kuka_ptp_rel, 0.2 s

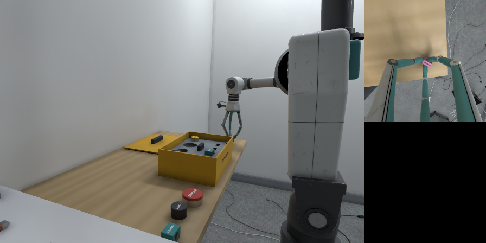R joints 98 103 -99 85 -91 84 -70, 345 -665 30, 1 0 -100, -60 -80 0, 13, tips 0 -13 199, 12 6 199, -10 6 200. Torso joints 282. Base. Camera 79 539 343, 42 -89 -19, -90 -43 2

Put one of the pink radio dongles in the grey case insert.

PTP_REL {A1 0.51, A2 0.57, A3 3.82, A4 2.29, A5 -0.54, A6 4.35, A7 1.16}
GRIP(0.0)
SET_middle({middle_x -0.4, middle_y 1.2, middle_z 0.0})
